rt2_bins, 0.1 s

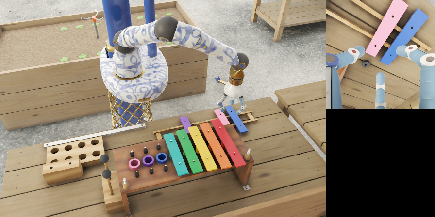R 402 412 128, 1 -1 -100, -1 100 -1, 64, tips 0 -40 147, 35 20 147, -34 19 146. Base. Camera 1298 -126 1040, -72 17 -67, 26 97 -3

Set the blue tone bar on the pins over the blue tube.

0 120 140 115 128 128 128 141 128 128 128 128 128 128 128 128 128 128 128 128
